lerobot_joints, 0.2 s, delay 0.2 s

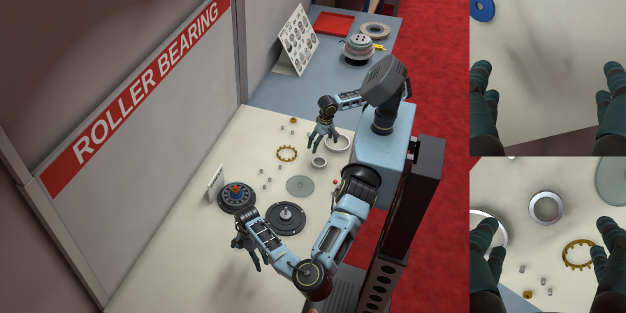R joints -34 64 7 136 54 -87 -16, 284 -320 151, 0 0 -100, 61 80 0, 102, tips 19 -59 132, 19 59 133, -19 59 133, -19 -59 133. L joints 17 75 -34 119 69 -82 14, 375 339 174, 0 0 -100, -92 39 0, 112, tips 19 66 131, 19 -66 131, -19 -66 131, -19 66 131. Torso joints 882. Base. Camera 49 1047 1499, 31 -62 -72, -92 -40 -5
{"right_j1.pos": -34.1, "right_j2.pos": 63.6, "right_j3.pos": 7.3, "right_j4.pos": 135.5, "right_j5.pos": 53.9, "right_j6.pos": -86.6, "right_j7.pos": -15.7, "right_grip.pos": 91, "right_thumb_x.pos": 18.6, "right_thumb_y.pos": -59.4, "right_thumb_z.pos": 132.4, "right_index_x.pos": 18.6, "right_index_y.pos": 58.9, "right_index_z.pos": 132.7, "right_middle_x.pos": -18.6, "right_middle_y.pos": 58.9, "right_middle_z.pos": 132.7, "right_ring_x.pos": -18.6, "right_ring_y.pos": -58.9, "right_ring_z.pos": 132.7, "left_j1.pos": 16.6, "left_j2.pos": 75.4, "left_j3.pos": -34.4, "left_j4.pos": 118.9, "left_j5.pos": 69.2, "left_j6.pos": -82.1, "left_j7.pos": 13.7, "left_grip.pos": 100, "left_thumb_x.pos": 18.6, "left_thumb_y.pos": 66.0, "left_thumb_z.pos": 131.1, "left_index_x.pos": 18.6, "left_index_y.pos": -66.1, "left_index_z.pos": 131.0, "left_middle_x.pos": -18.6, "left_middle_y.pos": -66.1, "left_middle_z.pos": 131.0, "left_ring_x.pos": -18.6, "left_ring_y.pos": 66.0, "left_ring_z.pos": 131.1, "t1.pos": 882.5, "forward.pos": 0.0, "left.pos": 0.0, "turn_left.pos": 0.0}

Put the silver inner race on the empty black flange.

{"right_j1.pos": -27.5, "right_j2.pos": 59.7, "right_j3.pos": -7.3, "right_j4.pos": 124.5, "right_j5.pos": 45.6, "right_j6.pos": -78.2, "right_j7.pos": -19.0, "right_grip.pos": 87, "right_thumb_x.pos": 18.6, "right_thumb_y.pos": -56.4, "right_thumb_z.pos": 131.2, "right_index_x.pos": 18.6, "right_index_y.pos": 56.2, "right_index_z.pos": 131.6, "right_middle_x.pos": -18.6, "right_middle_y.pos": 56.2, "right_middle_z.pos": 131.6, "right_ring_x.pos": -18.6, "right_ring_y.pos": -56.2, "right_ring_z.pos": 131.6, "left_j1.pos": 16.6, "left_j2.pos": 75.4, "left_j3.pos": -34.4, "left_j4.pos": 118.9, "left_j5.pos": 69.3, "left_j6.pos": -82.1, "left_j7.pos": 13.7, "left_grip.pos": 100, "left_thumb_x.pos": 18.6, "left_thumb_y.pos": 66.1, "left_thumb_z.pos": 131.0, "left_index_x.pos": 18.6, "left_index_y.pos": -66.1, "left_index_z.pos": 131.0, "left_middle_x.pos": -18.6, "left_middle_y.pos": -66.1, "left_middle_z.pos": 131.0, "left_ring_x.pos": -18.6, "left_ring_y.pos": 66.1, "left_ring_z.pos": 131.0, "t1.pos": 882.5, "forward.pos": -0.1, "left.pos": -0.1, "turn_left.pos": 0.0}
